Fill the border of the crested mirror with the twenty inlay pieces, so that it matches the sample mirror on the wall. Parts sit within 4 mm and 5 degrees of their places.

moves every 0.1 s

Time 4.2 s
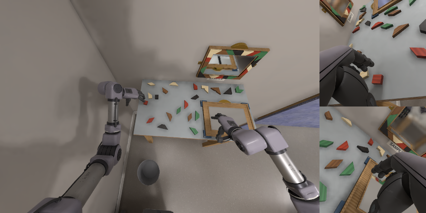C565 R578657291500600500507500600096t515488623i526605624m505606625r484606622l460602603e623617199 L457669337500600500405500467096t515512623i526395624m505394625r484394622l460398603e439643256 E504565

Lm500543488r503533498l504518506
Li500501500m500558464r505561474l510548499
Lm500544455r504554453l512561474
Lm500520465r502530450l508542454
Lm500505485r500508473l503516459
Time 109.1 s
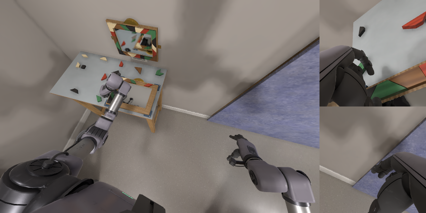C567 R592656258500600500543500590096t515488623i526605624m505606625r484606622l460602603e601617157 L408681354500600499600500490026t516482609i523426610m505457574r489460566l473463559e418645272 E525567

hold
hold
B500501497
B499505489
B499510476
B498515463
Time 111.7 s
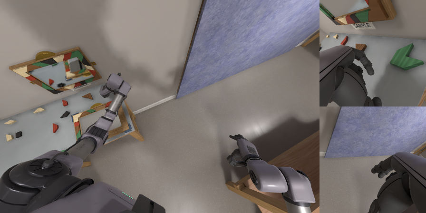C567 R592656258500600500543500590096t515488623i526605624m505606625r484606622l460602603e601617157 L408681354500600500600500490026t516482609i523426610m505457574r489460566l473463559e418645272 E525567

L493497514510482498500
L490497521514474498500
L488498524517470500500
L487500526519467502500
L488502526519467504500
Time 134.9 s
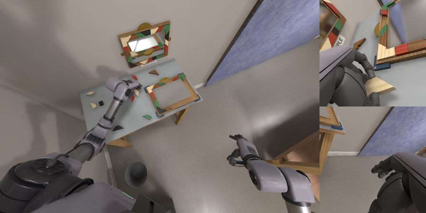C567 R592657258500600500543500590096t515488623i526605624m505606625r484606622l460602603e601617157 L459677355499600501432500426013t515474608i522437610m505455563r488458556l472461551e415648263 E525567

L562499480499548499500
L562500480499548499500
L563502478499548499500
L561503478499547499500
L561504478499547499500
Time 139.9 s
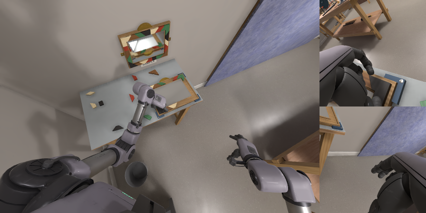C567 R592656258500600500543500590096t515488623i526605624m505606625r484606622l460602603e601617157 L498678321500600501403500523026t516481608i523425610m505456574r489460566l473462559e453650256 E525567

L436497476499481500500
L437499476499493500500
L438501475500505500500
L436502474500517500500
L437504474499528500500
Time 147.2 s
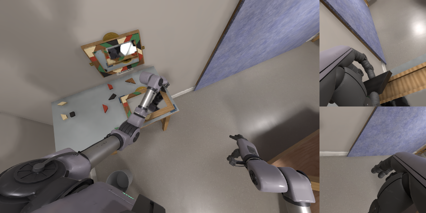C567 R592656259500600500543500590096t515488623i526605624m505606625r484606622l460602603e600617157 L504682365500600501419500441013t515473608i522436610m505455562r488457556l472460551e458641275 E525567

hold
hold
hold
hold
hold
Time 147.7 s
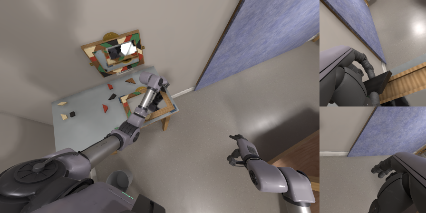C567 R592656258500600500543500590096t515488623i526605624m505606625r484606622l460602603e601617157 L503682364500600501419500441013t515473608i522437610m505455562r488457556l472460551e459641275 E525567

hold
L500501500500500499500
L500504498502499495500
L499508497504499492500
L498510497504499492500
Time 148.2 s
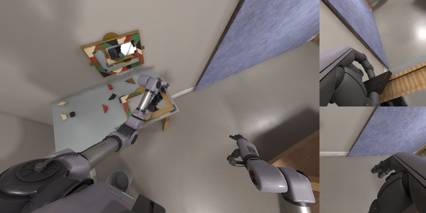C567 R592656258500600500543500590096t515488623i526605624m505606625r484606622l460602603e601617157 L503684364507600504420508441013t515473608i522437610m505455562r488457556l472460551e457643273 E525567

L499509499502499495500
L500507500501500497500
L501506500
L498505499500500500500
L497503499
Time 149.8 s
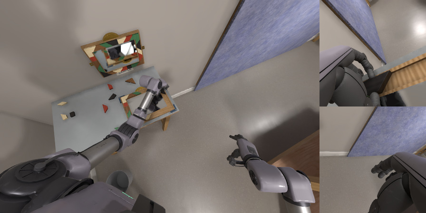C567 R592657258500600500543500590096t515488623i526605624m505606625r484606622l460602603e601617157 L503688364501600501420502440015t515475608i523435610m505455562r488457556l472460551e458642274 E525567

L500497500t500506500i501494500m500500501r500500501l500500501
L500493500t500510500i501489500m500501506r500501505l500501504
L499488502t500506500i501492500r500503506l501502505
L498483506499500501500t500502500m500500506r500502507l501502506
L497486507t500499500m500500506r500501505
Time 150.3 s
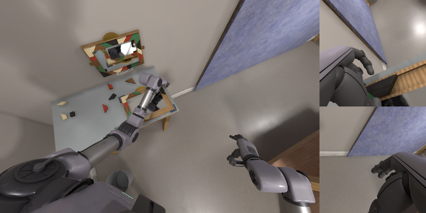C567 R592656258500600500543500590096t515488623i526605624m505606625r484606622l460602603e601617157 L502682365500600501420501440027t515483608i523425610m505456569r489460563l473462557e458641275 E525567

L498493504500500501500i500501500m500500505r500500504l500500503
Lm500500504
Lm500500502l500500501
L501500500
hold
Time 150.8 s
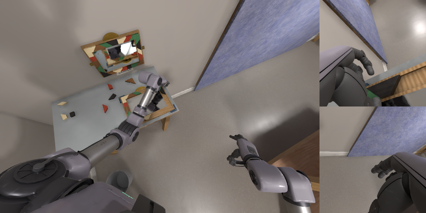C567 R592656258500600500543500590096t515488623i526605624m505606625r484606622l460602603e601617157 L502681366500600501420500440026t515482608i523426610m505456574r489460566l473462559e458641276 E525567

hold
L500500499
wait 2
L498499500500501500500
L486497498500504500500
L470495496500508500500
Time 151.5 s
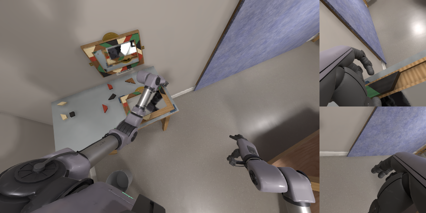C567 R592656258500600500543500590096t515488623i526605624m505606625r484606622l460602603e600617157 L500681365500600501418500442026t515482608i523426610m505456574r489460566l473462559e456641276 E525567

L454494494499513500500
L444492493499516500500
L440492493499517500500
L439494492499517500500
L439496492499518500500
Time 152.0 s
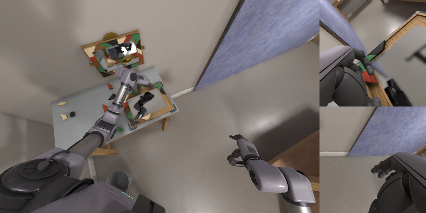C567 R592656258500600500543500590096t515488623i526605624m505606625r484606622l460602603e601617157 L472677362499600501406500466026t515482608i523426610m505456574r489460566l473462559e428642279 E525567

L440497492499517499500
L439499492499517499500
L439502492499517500500
L440504492499517500500
L440505492499517500500
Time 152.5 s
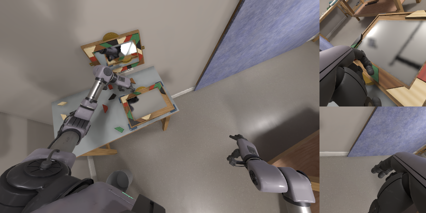C567 R592656258500600500543500590096t515488623i526605624m505606625r484606622l460602603e601617157 L437677357500600500400500501026t515482608i523426610m505456574r489460566l473462559e400632281 E525567

L439507492499517500500
L441509492500517500500
L451508494500514500500
L462506495499511500500
L478503497499506500500
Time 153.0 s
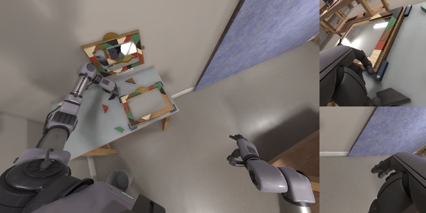C567 R592657258500600500543500590096t515488623i526605624m505606625r484606622l460602603e601617157 L412681354500600500403500525026t515482608i523426610m505456574r489460566l473462559e389623284 E525567

hold
hold
hold
L498509499t500496500i499504500
L496517498t500494500i499505500
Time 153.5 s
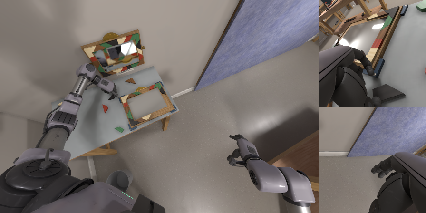C567 R592657258500600500543500590096t515488623i526605624m505606625r484606622l460602603e601617157 L410684353500600500404500526023t515480608i523428610m505456574r489460566l473462559e389623284 E525567

L497520498i499505500
L498517499500501501500i499505500
L499512499t500498500i499505500
L500508500i499505500
L500505500t500498500i499505500
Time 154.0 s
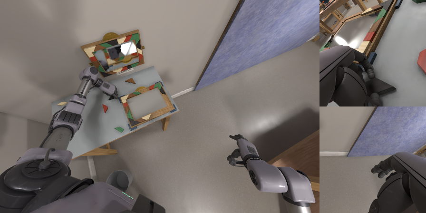C567 R592656258500600500543500590096t515488623i526605624m505606625r484606622l460602603e601617157 L409691353500600500404500527015t515476608i522435610m505456574r489460566l473462559e393625285 E525567

L500503500t500497500i499505500
Lt501498499i500503498m500500499
Lt501493498i499507496m500500497r500500497l500500498
Lt501489496i499510494
Lm500500497r500500497l500500497
L500499500t502488496i499512494m500500497r500500497
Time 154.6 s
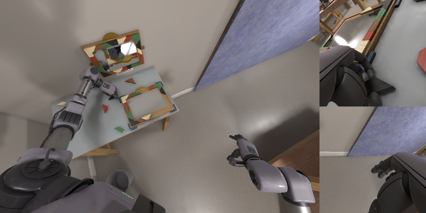C567 R592657258500600500543500590096t515488623i526605624m505606625r484606622l460602603e601617157 L409691353499600500404500527012t515474608i522437609m505456571r489460563l473462557e394625285 E525567

L500494500m500500497l500500498
L499486499m500500497r500500497l500500498
L493478493500505500500i499513494m500500497r500499497l500500498
L486475484500512500500
L476479473500520499500m500500497r500499497l500499498
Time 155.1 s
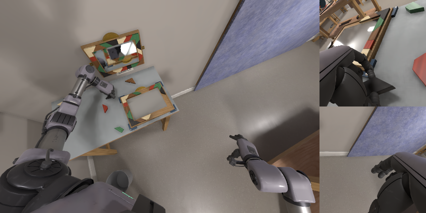C567 R592656258500600500543500590096t515488623i526605624m505606625r484606622l460602603e601617157 L406683350499600500406499535012t515474608i522437610m505456567r488459558l473462554e386622282 E525567

L468486463500527499500
L465495459499530500500
L466502459499529500500m500499498r500499499l500499498
L471505465499525500500
L476505473499520500500
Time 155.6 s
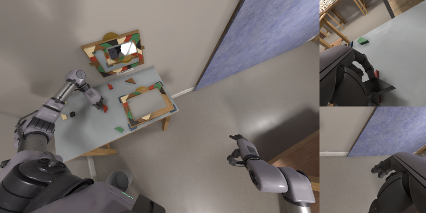C567 R592656258500600500543500590096t515488623i526605624m505606625r484606622l460602603e601617157 L391680332499600501431499572012t515474608i522437610m505456564r488458556l472461552e372614273 E525567

L487503485499512499500
L496501495
hold
hold
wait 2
L499500500
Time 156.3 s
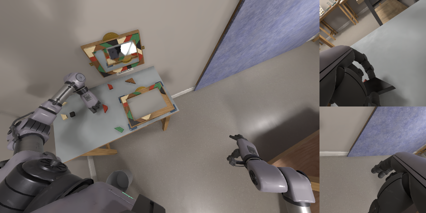C567 R592656258500600500543500590096t515488623i526605624m505606625r484606622l460602603e601617157 L386681326500600500442500582013t515474608i522437610m505455563r488458556l472461551e370612272 E525567

hold
hold
hold
B502499500
B507494500
B516487500
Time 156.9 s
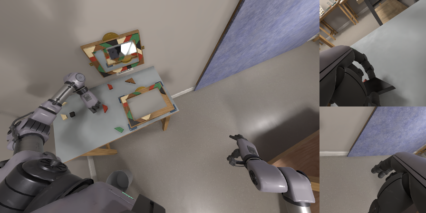C567 R592657258500600500543500590096t515488623i526605624m505606625r484606622l460602603e601617158 L385681326500600500442500582013t515474608i522437610m505455563r488458556l472461551e371612272 E525567

B525479500
B532473500
L501500501500500501500 B539467500
B545463500
B548460500
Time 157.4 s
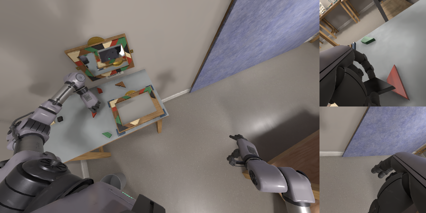C567 R592657258500600500543500590096t515488623i526605624m505606625r484606622l460602603e601617157 L385681326499600500442500582013t515474608i522437610m505455563r488458556l472461551e370612272 E525567

B552457500
B553456500
B553456500
B550458500
B547461500
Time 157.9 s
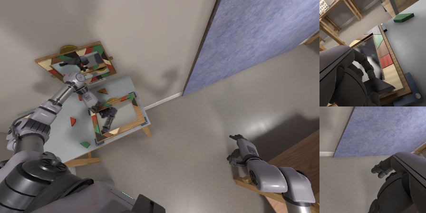C567 R592656258500600500543500590096t515488623i526605624m505606625r484606622l460602603e604617159 L386681326499600500442500582013t515474608i522437610m505455563r488458556l472461551e373613273 E525567

B542465500
B536470500
L499500499 B530475501
B523481500
B514488500
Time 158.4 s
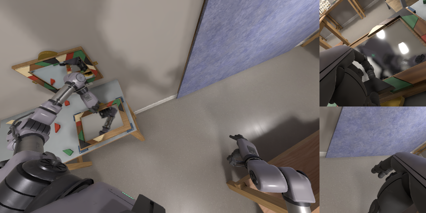C567 R592656259500600500543500590096t515488623i526605624m505606625r484606622l460602603e600617157 L386681326499600500442500582013t515474608i522437610m505455563r488458556l472461551e370613271 E525567

hold
L498500499
hold
hold
hold
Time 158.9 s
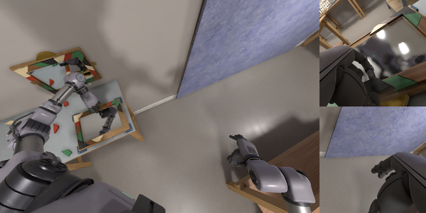C567 R592657258500600500543500590096t515488623i526605624m505606625r484606622l460602603e601617157 L386681326499600500442500582013t515474608i522437610m505455563r488458556l472461551e370613272 E525567

hold
hold
L502504500504500501500
L504509500507499503500
L502510499506499503500
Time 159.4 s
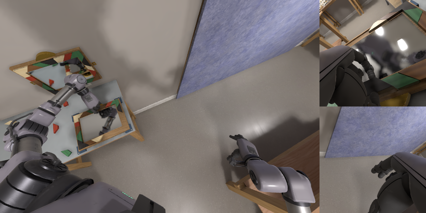C567 R592656258500600500543500590096t515488623i526605624m505606625r484606622l460602603e601617157 L386683326498600503442496582013t515474608i522437610m505455563r488458556l472461551e368612270 E525567

L500508500504500502500
L500507501
L500507500501500500500
L501505498
L501502496
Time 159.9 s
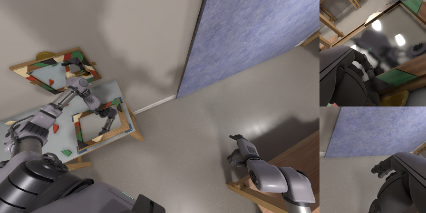C567 R592656258500600500543500590096t515488623i526605624m505606625r484606622l460602603e601617157 L386687326495600509442490581013t515474608i522437610m505455563r488458556l472461551e368613268 E525567

L501501497
hold
hold
L500502501494500497500t501492498i499510495l500499500
L499503502490500495500t501497499i500504498
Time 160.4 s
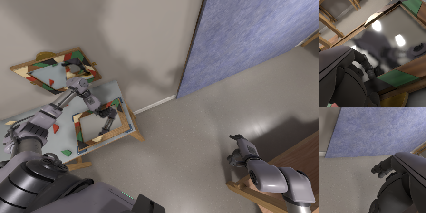C567 R592657258500600500543500590096t515488623i526605624m505606625r484606622l460602603e601617157 L386687326497600506442493581013t515474608i522437610m505455563r488458556l472460551e370614269 E525567

L501502502492500496500t500501500i500499500l500501500
Ll500501500
L500500499t500501500i500499500
L500499499t500501500i500499500
L500496499t500504500i500497500
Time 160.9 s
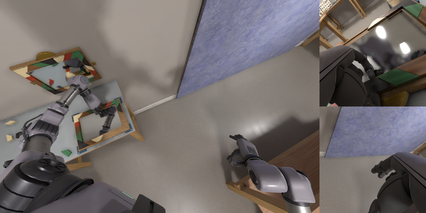C567 R592657258500600500543500590096t515488623i526605624m505606625r484606622l460602603e601617157 L387687326500600499442501581015t515476609i522435610m505455563r488458556l472461551e374618272 E525567

L501491500t501507500i501491500m500501503r500501503l500501502
L503486502t500509501i501490500m500501507r500501505l500501504
L506484503501500500500t501504500i501493500m500502507r500501506l500501505
L505489503t500500499m500500506r500501506l500501505
L502496501t500498499m500500505r500501505l500500504
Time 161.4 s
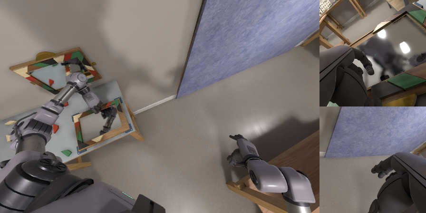C567 R592657258500600500543500590096t515488623i526605624m505606625r484606622l460602603e601617157 L388681327500600500442500581027t516483609i523425610m505457570r489459562l473462556e371614272 E525567

Ll500500503
hold
Lr500500501 B500500501
B500500511
Li500501499 B500499528
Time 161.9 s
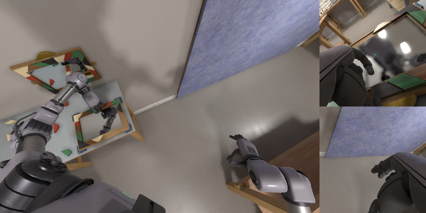C567 R592656258500600500543500590096t515488623i526605624m505606625r484606622l460602603e601617157 L389681327500600500442500581026t515482608i523425610m505457574r489460566l473462559e371614272 E525567

B501498545
B501498551
B501499546
B500499533
hold
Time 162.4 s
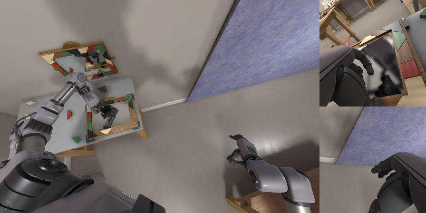C567 R592657258500600500543500590096t515488623i526605624m505606625r484606622l460602603e601617157 L388681327500600500442500581026t515482608i523426609m505457574r489460566l473462559e371614272 E525567

hold
hold
hold
hold
hold
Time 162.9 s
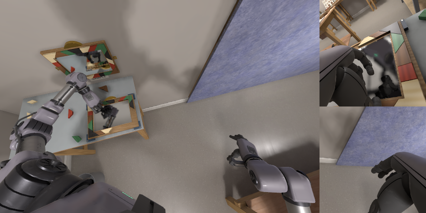C567 R592657258500600500543500590096t515488623i526605624m505606625r484606622l460602603e601617157 L388681327500600500442500581026t515482608i523426609m505457574r489460566l473462559e371614272 E525567

L500500502500498500500
L500498510501490499500
L501496519502481497500
L501494529503471496500
L501495535504464495500
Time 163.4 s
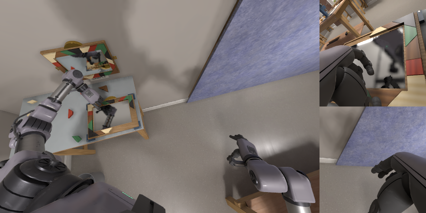C567 R592656258500600500543500590096t515488623i526605624m505606625r484606622l460602603e601617157 L389680334503600502423501563026t515482608i523426609m505457574r489460566l473462559e371612274 E525567

L501496538505461496500
L501497538506460497500
L501499538507460497500
L501501538507460498500
L501504538507460499500
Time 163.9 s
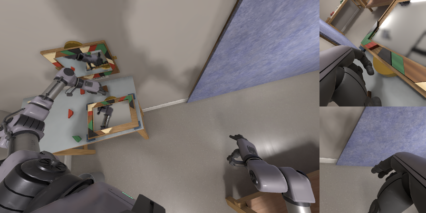C567 R592657258500600500543500590096t515488623i526605624m505606625r484606622l460602603e601617157 L389679355502599514400503495026t515482608i523426609m505457574r489460566l473462559e368607274 E525567

L502505536508462500500
L502505530507467501500
L502505524506474501500
L502503515504485501500
hold
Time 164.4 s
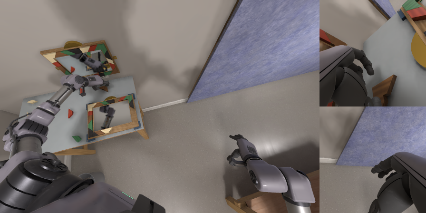C567 R592656258500600500543500590096t515488623i526605624m505606625r484606622l460602603e601617157 L390681369492597521416505446026t515482608i523426609m505457574r489460566l473462559e369612271 E525567

hold
hold
hold
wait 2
L501500500
hold
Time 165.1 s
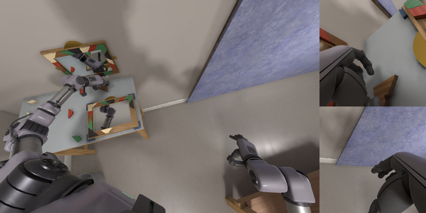C567 R592656258500600500543500590096t515488623i526605624m505606625r484606622l460602603e601617157 L390681370491597522416505446026t515482608i523426609m505457574r489460566l473462559e369612270 E525567

hold
hold
L501508501t500496500i500503500
L503516503t500494500i499505500
L505519502
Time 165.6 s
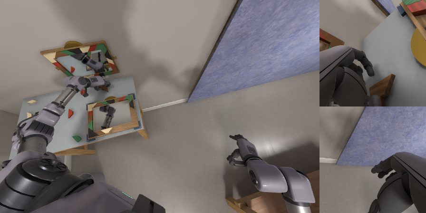C567 R592656258500600500543500590096t515488623i526605624m505606625r484606622l460602603e601617157 L391685370491597522416505446020t515478608i523429609m505457574r489460566l473462559e371616271 E525567

L503517501i499505500
L500513500500500500500i499505500
L500508500t500499500
L500505500t500498500i500505500
L500503500t500497500i500505500
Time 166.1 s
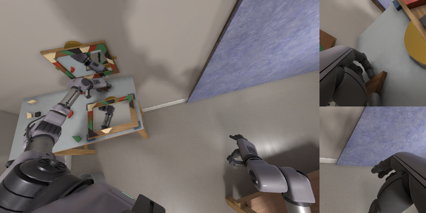C567 R592656258500600500543500590096t515488623i526605624m505606625r484606622l460602603e601617157 L391690370491597522416505446014t515475608i522436610m505457574r489460566l473462559e376620272 E525567

Lt500499500i500501500
Lt501495498i500504497m500500498r500500498l500500499
Lt501491496i499508495m500500497r500500497l500500497
Lt501489496i499510495m500500497
L500499500t501489496i499511495m500500497r500500497
L500493500m500500497r500500497l500500498
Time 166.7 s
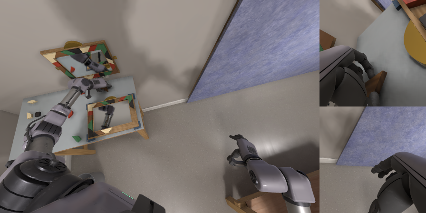C567 R592656258500600500543500590096t515488623i526605624m505606625r484606622l460602603e601617157 L391691370491597522416505446012t515473607i522436609m505457570r489460563l473462556e376620272 E525567

L501486499500501500500t502489497i499512495m500500497l500500498
L506479492500506500500m500500497r500500497l500500498
L515475482500513500500m500500497l500499498
L527477467500522500500
L536482457500529499500m500500497r500499498l500499498
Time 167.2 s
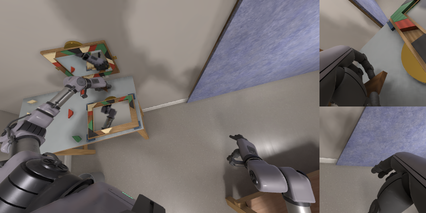C567 R592657258500600500543500590096t515488623i526605624m505606625r484606622l460602603e601617157 L397680363495597524408504462012t515473608i522437610m505457566r489460559l473461553e366609268 E525567

L541488452499532499500
L541492452499532499500
L541495451499533499500m500499499r500499499l500499499
L541497450499534499500
L542499450499534499500
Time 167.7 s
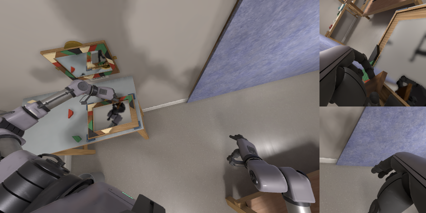C567 R592657258500600500543500590096t515488623i526605624m505606625r484606622l460602603e601617157 L419676338509597523402505520012t515473608i522437610m505456563r488458557l472460551e360598267 E525567

L542501450499534500500r500499499
L541503451500533500500
L541505451500533499500
L541507451499533500500
L540508453499533500500
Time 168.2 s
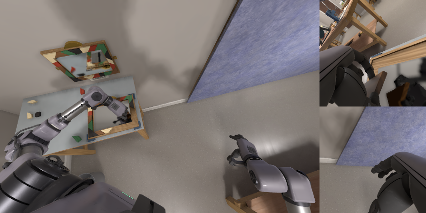C567 R592657258500600500543500590096t515488623i526605624m505606625r484606622l460602603e601617157 L441678311521597514431505572012t515473608i522437610m505456563r488457556l472460551e371622259 E525567

L535508460500528500500
L527506469500522500500
L515503483499512501500
L506501494499505501500
hold
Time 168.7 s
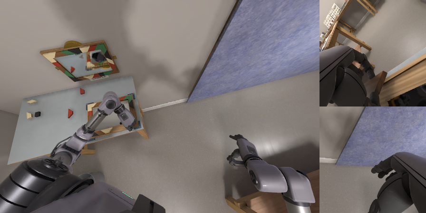C567 R592656258500600500543500590096t515488623i526605624m505606625r484606622l460602603e601617157 L452681297524597506457505590012t515473608i522437610m505456563r488457556l472460551e390641251 E525567

hold
L500505500500499502500
L499509500501499504500
L500510500501500504500
L500508500502500503500
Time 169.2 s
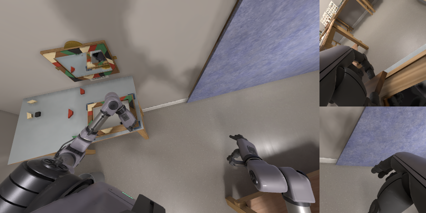C567 R592656258500600500543500590096t515488623i526605624m505606625r484606622l460602603e601617157 L452684297520598507456502590012t515473608i522437610m505456563r488457556l472460551e395644249 E525567

L500507500
L500507499
L502505499
L503502498
L503500499
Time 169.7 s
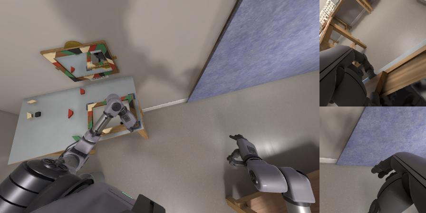C567 R592657258500600500543500590096t515488623i526605624m505606625r484606622l460602603e601617157 L452687297518598508456500590013t515474608i522437610m505456563r488457556l472460551e398646247 E525567

L502500499
hold
hold
L501501500498500496500t501494498i499506497
L500502500496500493500t500499500i500501500
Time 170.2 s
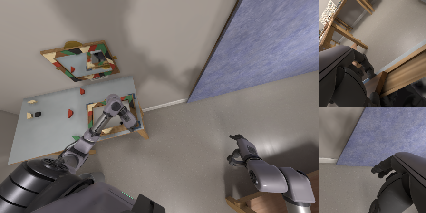C567 R592656258500600500543500590096t515488623i526605624m505606625r484606622l460602603e601617157 L452687297521597507456503590013t515474608i522437610m505456563r488457556l472460551e397646248 E525567

L499502500t500501500i500499500
L500501500
Lt500502500i500499500
L500499500i500499500
L500495500t500506501i501495500m500500501
